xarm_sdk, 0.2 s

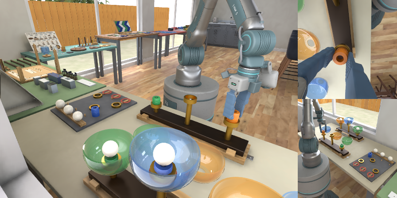R 187 466 156, 0 -1 -100, -100 -1 0, 36. Base. Camera 737 805 484, -43 -79 -44, -88 47 1
arm.set_servo_cartesian([186.7, 465.7, 156.0, -179.9, -0.3, -89.4])
arm.set_gripper_position(343)
base.move(0.0, 0.0, 0.0)

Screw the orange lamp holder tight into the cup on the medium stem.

arm.set_servo_cartesian([188.3, 473.6, 155.6, -179.9, 0.2, -116.4])
arm.set_gripper_position(259)
